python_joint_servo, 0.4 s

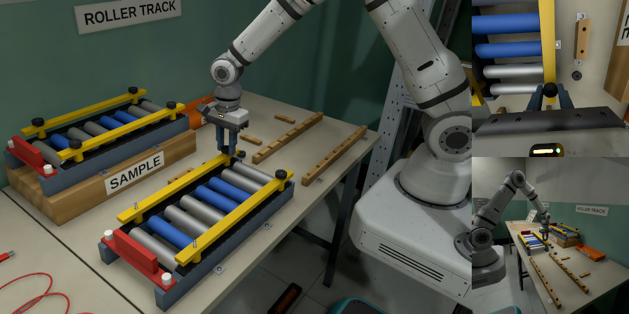R joints -22 33 106 0 42 -73, 541 198 110, 0 0 -100, 100 9 0, 29. Torso joints 539. Base. Camera -51 850 622, 55 -65 -52, -75 -66 2
arm.servo_j([-0.391, 0.570, 1.849, -0.002, 0.725, -1.269])
arm.gripper.move(0.029)
torso.move(0.539)
base.move(0.000, 0.000, 0.000)

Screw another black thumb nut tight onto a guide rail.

arm.servo_j([-0.391, 0.574, 1.847, -0.005, 0.725, -0.376])
arm.gripper.move(0.019)
base.move(0.000, 0.000, 0.001)
